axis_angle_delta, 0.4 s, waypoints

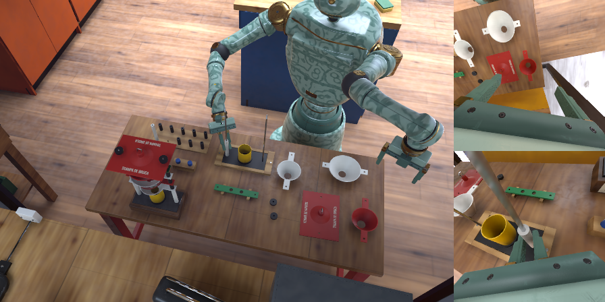R 632 -136 75, 43 60 -68, 81 -58 0, 15. L 522 483 349, 0 0 -100, 0 100 0, 110. Base. Camera 1328 453 1365, -43 -37 -82, -61 79 -3

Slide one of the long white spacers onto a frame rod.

right position: 0.1 0.0 -0.2; rotation: -0.66 0.75 0.06 0.3; gripper: 4.2
left position: 0.0 0.0 0.0
base: 0.0 0.0 0.0
